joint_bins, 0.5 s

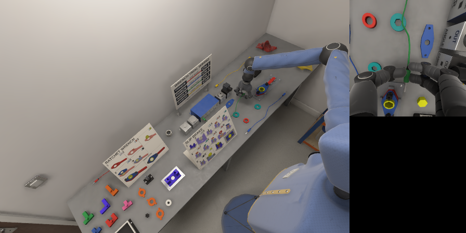R joints 87 64 -112 91 -65 -3 112, 711 -587 903, 2 -1 -100, 100 8 2, 3, tips 0 -14 157, 15 10 159, -15 13 160. Torso joints 868. Base. Camera 245 345 2245, 47 -26 -85, -67 -73 -14

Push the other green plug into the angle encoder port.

152 115 114 141 108 133 5 0 128 128 128 128 128 128 128 128 128 128 128 128 128
